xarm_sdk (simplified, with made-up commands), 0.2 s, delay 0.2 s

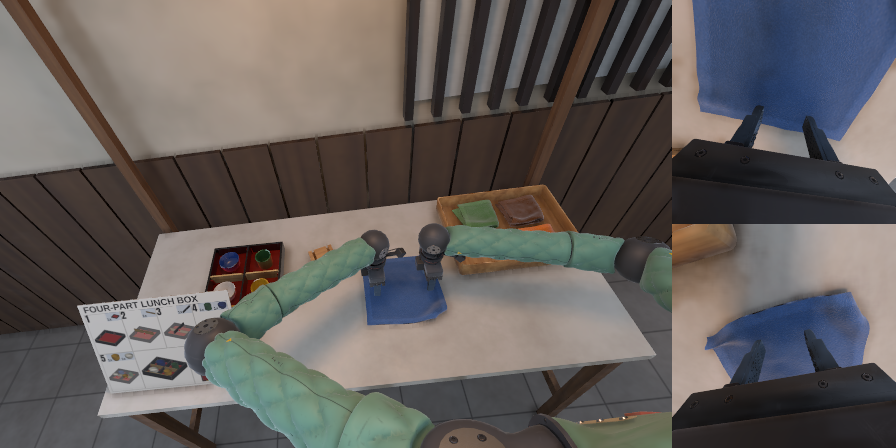R 695 119 847, 0 -1 -100, -100 -1 0, 56. L 695 291 849, 0 0 -100, -100 0 0, 56. Base. Camera 46 353 1878, 67 4 -74, -6 -99 -10
right.set_servo_cartesian([695.1, 118.6, 847.3, -179.9, -0.4, -89.6])
right.set_gripper_position(431)
left.set_servo_cartesian([694.9, 290.5, 848.5, 180.0, -0.2, -90.0])
left.set_gripper_position(431)
base.move(0.0, 0.0, 0.0)

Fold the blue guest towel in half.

right.set_servo_cartesian([695.3, 118.3, 845.4, -179.8, -0.3, -89.3])
left.set_servo_cartesian([694.8, 290.1, 846.2, 180.0, -0.2, -89.9])
